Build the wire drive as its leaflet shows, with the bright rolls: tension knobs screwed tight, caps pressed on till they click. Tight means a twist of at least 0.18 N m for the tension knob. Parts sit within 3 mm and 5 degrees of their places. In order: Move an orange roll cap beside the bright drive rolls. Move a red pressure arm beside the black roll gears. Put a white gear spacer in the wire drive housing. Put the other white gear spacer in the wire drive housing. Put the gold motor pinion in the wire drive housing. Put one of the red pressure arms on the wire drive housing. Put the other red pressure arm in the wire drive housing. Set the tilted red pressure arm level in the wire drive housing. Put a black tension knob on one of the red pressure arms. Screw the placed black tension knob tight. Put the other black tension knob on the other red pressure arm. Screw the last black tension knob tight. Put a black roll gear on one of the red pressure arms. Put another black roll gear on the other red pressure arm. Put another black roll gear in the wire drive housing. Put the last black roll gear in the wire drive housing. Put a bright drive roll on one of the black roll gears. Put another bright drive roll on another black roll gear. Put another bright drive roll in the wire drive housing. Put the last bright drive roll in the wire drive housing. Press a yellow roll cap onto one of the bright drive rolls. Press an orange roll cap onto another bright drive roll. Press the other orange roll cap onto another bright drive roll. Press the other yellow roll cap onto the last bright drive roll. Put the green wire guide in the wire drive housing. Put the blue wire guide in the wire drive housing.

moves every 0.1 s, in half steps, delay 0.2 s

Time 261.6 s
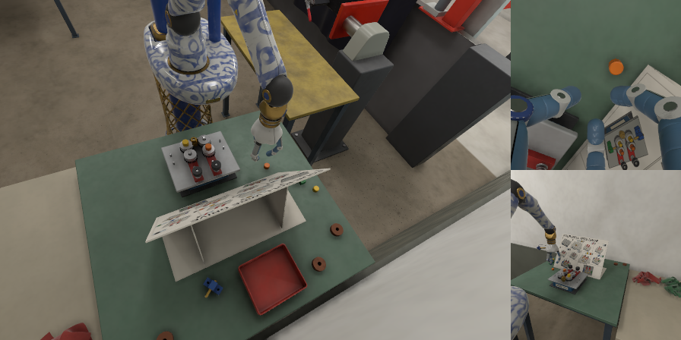C558 R525662364499600501544501410033t500475646i521512647m479512647e484551416

R516510500
R507502500
hold
hold
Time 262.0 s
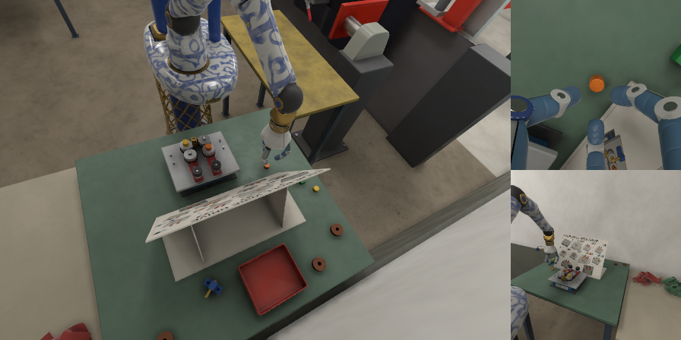C558 R529665364499600500544501410033t500475646i521512647m479512647e487553415

hold
R498512499500494500500
R498526499500488500500
R501536498500486500500
R501540498498488499500
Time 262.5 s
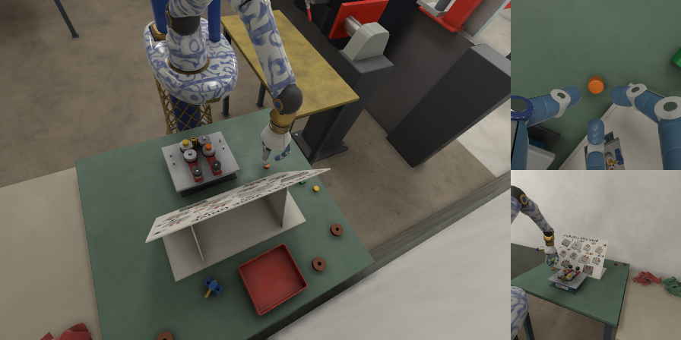C558 R529667364500600500547500412033t500475646i521512647m479512647e487554415

R501538498498492499500
R500530500t500502500i498499500m502499500
R500520500t500508500i496497500m504497500
R500512500t500509500
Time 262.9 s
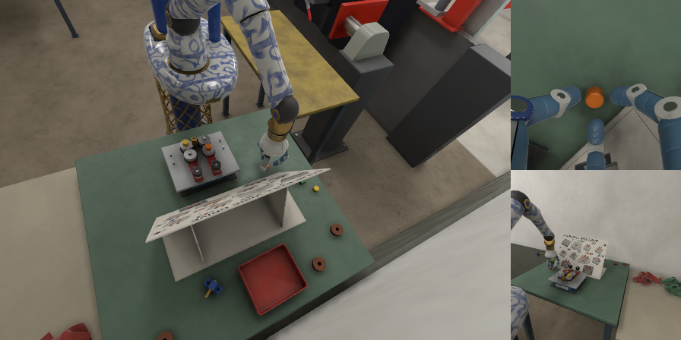C558 R529676364500600500553500415033t500475646i521512647m479512647e489558411

R500506500t500504500i496497500m504497500
Rt500503500i496498500m505498500
Rt500500501i499500500m501500500
Rt500505498i495497497m506497497
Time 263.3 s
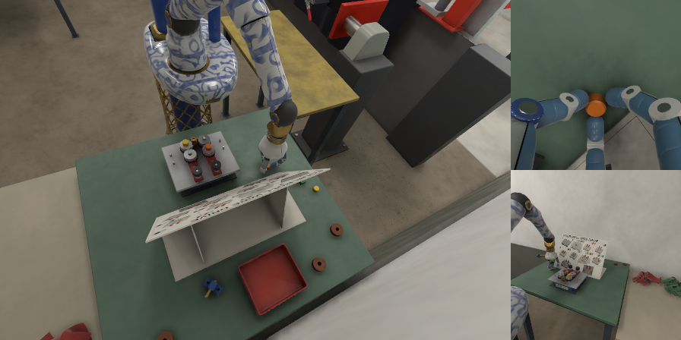C558 R529678364500600500553500415020t500483646i516509647m484509647e489559410

Rt500510496i489494494m511493494
Rt500515493i482490490m518490490
R500498500t500514493i482490490m517490490
R500488500m517490490
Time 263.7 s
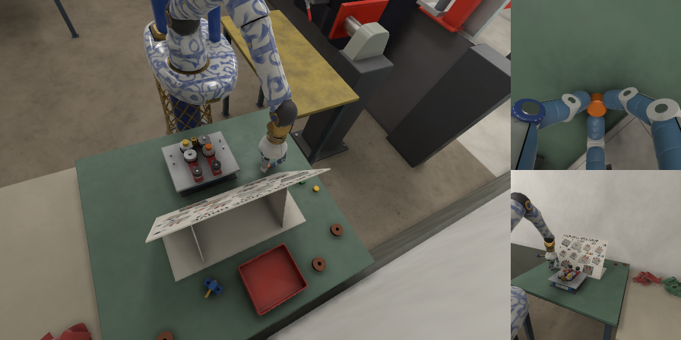C558 R529678364500600500553500415015t500486646i514508645m486508646e489559410

R496474500
R479460500500498500500m518491490
R460448497500494500500i484490491
R436440495502488501500
